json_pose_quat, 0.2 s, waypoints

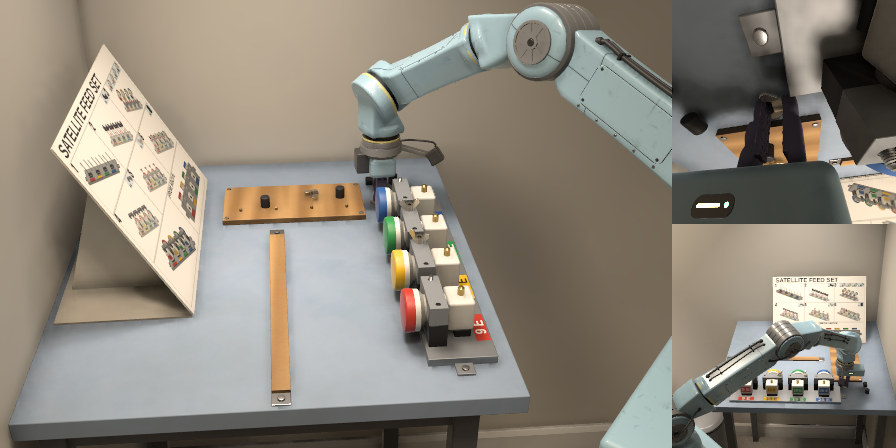R 708 -125 15, -4 5 -100, -71 70 7, 13. Base. Camera -3 929 692, 53 -69 -49, -80 -61 -1
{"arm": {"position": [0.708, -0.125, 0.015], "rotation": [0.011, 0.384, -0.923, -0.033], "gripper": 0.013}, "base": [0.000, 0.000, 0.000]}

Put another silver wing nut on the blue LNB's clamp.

{"arm": {"position": [0.708, -0.124, 0.030], "rotation": [0.011, 0.388, -0.921, -0.033], "gripper": 0.000}}
